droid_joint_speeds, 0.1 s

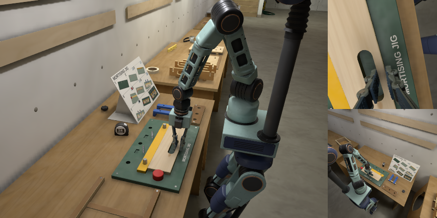R joints -61 28 -41 145 56 21 60, 292 107 885, 2 0 -100, -100 0 -2, 16. Torso joints 401. Base. Camera 92 1099 1615, 24 -85 -47, -96 -28 2

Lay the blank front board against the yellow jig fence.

[-0.01, 0.05, 0.00, -0.06, -0.01, 0.04, 0.04, 1.00, 0.000, 0.000, 0.000, 0.00]
